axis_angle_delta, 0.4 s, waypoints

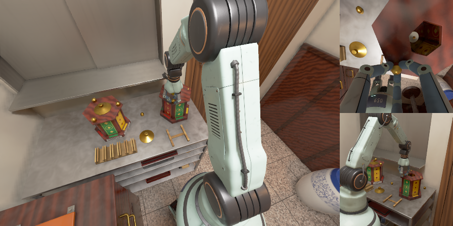R 463 -149 202, 0 -1 -100, -51 -86 0, 17, tips 0 -16 145, 15 6 145, -13 11 145. Base. Head -34 51. Camera 33 167 756, 52 -35 -78, -56 -83 0

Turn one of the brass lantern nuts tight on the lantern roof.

position: 0.0 0.0 0.0; rotation: 0.00 -0.01 -1.00 7.5; gripper: 0.2; thumb: 0.0 2.1 -1.2; index: -3.3 -0.8 -2.1; middle: 2.5 -2.2 -2.1
base: 0.0 0.0 0.1
head: 0.1 0.0
